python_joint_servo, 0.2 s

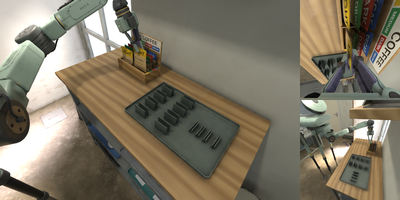R joints -50 94 66 82 -107 -96 66, 800 12 179, 10 -39 -91, 97 -18 18, 8. Torso joints 617. Base. Camera 268 -412 502, 59 39 -71, 56 -83 2
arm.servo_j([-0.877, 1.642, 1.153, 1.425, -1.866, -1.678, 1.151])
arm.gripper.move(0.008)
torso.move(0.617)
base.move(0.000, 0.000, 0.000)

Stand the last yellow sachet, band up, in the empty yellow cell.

arm.servo_j([-0.897, 1.591, 1.182, 1.471, -1.832, -1.639, 1.154])
arm.gripper.move(0.007)
torso.move(0.622)
